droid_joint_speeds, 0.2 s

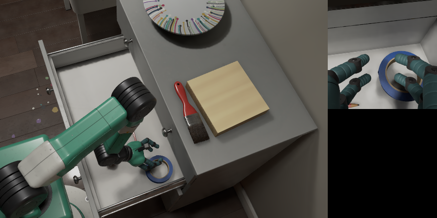R joints -17 72 137 19 -76 102, 506 55 640, 75 -9 -65, -13 -99 0, 39, tips 19 -28 147, 18 28 146, -18 28 147, -18 -28 147. Torso joints 715. Camera 257 -284 1964, 25 35 -90, 92 -38 10

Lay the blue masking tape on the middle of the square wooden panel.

[0.09, 0.29, -0.44, -0.05, 0.13, -0.09, 0.72, 0.000, 0.021, 0.000, 0.000, -0.022, 0.000, 0.000, -0.019, 0.000, 0.000, 0.022, 0.000, 0.000]
